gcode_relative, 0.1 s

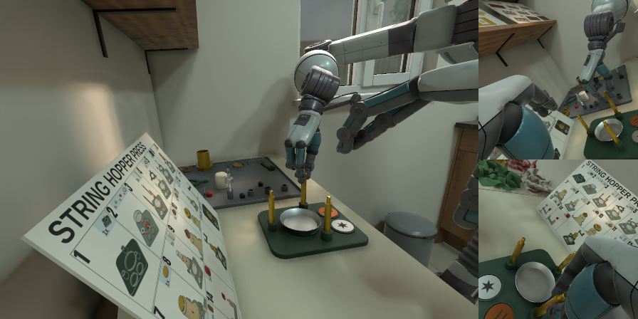R 568 -96 119, 0 0 -100, 76 65 0, 1, tips 22 41 153, 25 70 155, 9 56 79. L 536 192 234, 26 -36 -90, -51 73 -45, 119, tips 21 14 152, 30 -130 154, 6 -130 154. Base. Camera 742 435 344, -1 -95 -30, -100 4 -7

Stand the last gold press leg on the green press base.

T1 G91 G1 X0.0 Y-0.1 Z-1.3 A0.0 B0.0 C0.0 S0.1
